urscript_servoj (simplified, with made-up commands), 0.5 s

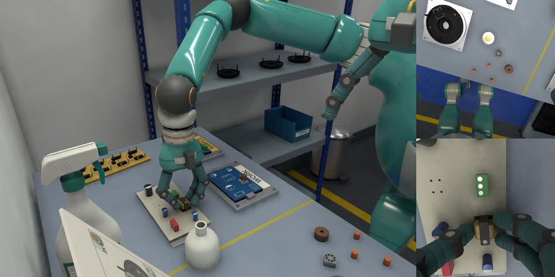R joints -46 128 55 93 -71 63 39, 489 -416 32, 0 0 -100, -96 26 0, 18, tips 0 -19 146, 12 15 147, -12 16 147. L joints 145 32 -75 82 -64 98 -5, 431 -84 282, 0 0 -100, 0 -100 0, 126, tips 0 75 145, 12 -74 147, -12 -74 147. Torso joints 355. Camera 828 -15 435, -65 -62 -44, -68 73 -3
right: servoj([-0.8001, 2.2278, 0.9596, 1.6260, -1.2316, 1.1037, 0.6754])
right: rq_move(219)
right: set_thumb([0.000, -0.019, 0.146])
right: set_index([0.012, 0.015, 0.147])
right: set_middle([-0.012, 0.016, 0.147])
left: servoj([2.5226, 0.5529, -1.3082, 1.4308, -1.1158, 1.7165, -0.0898])
left: rq_move(0)
left: set_thumb([0.000, 0.075, 0.145])
left: set_index([0.012, -0.074, 0.147])
left: set_middle([-0.012, -0.074, 0.147])
set_torso([0.355])

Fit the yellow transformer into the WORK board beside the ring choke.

right: servoj([-0.7853, 2.2213, 0.9613, 1.6283, -1.2302, 1.1201, 0.6751])
right: rq_move(253)
right: set_thumb([0.000, -0.012, 0.144])
right: set_index([0.012, 0.014, 0.146])
right: set_middle([-0.012, 0.013, 0.146])
